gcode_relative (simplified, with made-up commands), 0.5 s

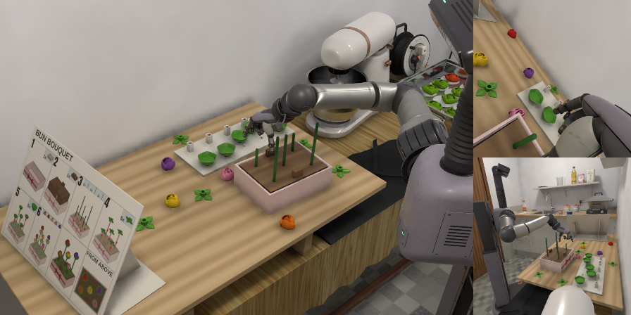R 439 -384 272, 8 3 -100, 81 -58 5, 57, tips 13 -8 104, 12 87 104, 5 36 63, -8 34 55. Base. Camera 408 902 1167, 6 -80 -59, -100 -9 2

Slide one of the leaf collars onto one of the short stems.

G91 G1 X67.7 Y46.5 Z-4.7 A4.3 B-1.7 C2.1 S24.7
M100 (thumb) 0.1 9.2 0.4
M100 (index) 0.0 -17.1 0.5
